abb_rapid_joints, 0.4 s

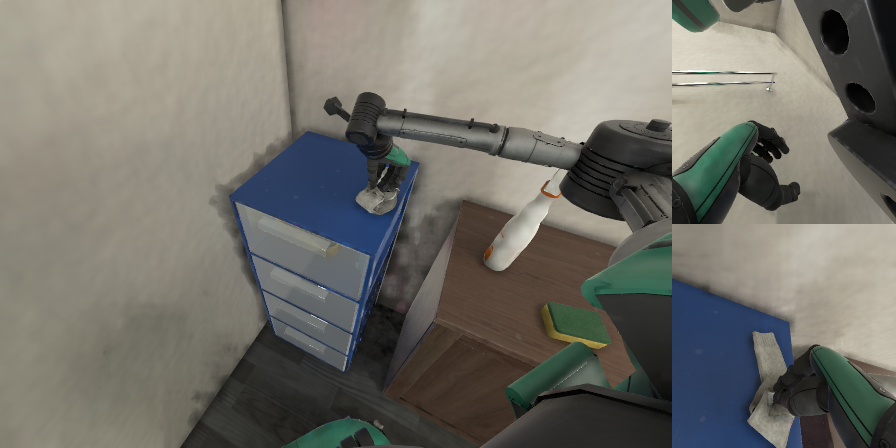R joints 84 59 -85 101 48 -98 116, 534 -355 270, 8 3 -100, 28 -96 0, 0, tips 15 39 125, 21 50 126, 4 50 125, -12 47 122, -28 49 109. L joints -55 13 -5 100 4 70 -1, 198 193 121, 93 -18 -31, -31 5 -95, 42, tips 15 -18 124, 21 -75 125, 4 -76 125, -12 -76 122, -27 -78 109. Torso joints 267. Base. Head -25 41. Camera 119 -36 657, 61 -32 -72, -42 -91 4
T_ROB_R: MoveAbsJ [84.2,59.5,-85.3,100.9,47.9,-97.8,115.7], vmax, fine, tool0;
T_ROB_R: g_MoveTo 0.0;
T_ROB_R: Set_thumb [14.9,39.0,125.3];
T_ROB_R: Set_index [21.0,50.1,125.6];
T_ROB_R: Set_middle [4.5,49.7,125.1];
T_ROB_R: Set_ring [-12.1,47.4,122.0];
T_ROB_R: Set_little [-28.0,49.0,109.2];
T_ROB_L: MoveAbsJ [-54.5,13.0,-5.3,100.4,4.1,69.6,-0.5], vmax, fine, tool0;
T_ROB_L: g_MoveTo 42.2;
T_ROB_L: Set_thumb [14.6,-18.1,124.4];
T_ROB_L: Set_index [21.0,-75.1,125.2];
T_ROB_L: Set_middle [4.1,-75.6,124.9];
T_ROB_L: Set_ring [-12.4,-76.1,121.7];
T_ROB_L: Set_little [-27.3,-78.0,109.1];
Set_torso [267.4];
Set_base [0.0,0.0,0.0];
Set_head [-25.2,41.2];

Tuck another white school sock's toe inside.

T_ROB_R: MoveAbsJ [83.7,60.2,-85.4,100.7,47.3,-96.3,114.8], vmax, fine, tool0;
T_ROB_R: g_MoveTo 14.4;
T_ROB_R: Set_thumb [14.8,32.0,124.5];
T_ROB_R: Set_index [21.4,63.9,125.8];
T_ROB_R: Set_middle [4.4,61.8,125.0];
T_ROB_R: Set_ring [-11.8,58.7,121.8];
T_ROB_R: Set_little [-28.3,61.5,109.4];
T_ROB_L: MoveAbsJ [-54.4,12.9,-5.3,100.2,4.1,69.6,-0.5], vmax, fine, tool0;
T_ROB_L: Set_thumb [14.6,-17.9,124.4];
T_ROB_L: Set_index [21.0,-74.9,125.2];
T_ROB_L: Set_middle [4.1,-75.8,124.9];
T_ROB_L: Set_ring [-12.5,-76.0,121.7];
T_ROB_L: Set_little [-27.0,-77.9,109.4];
Set_torso [268.3];
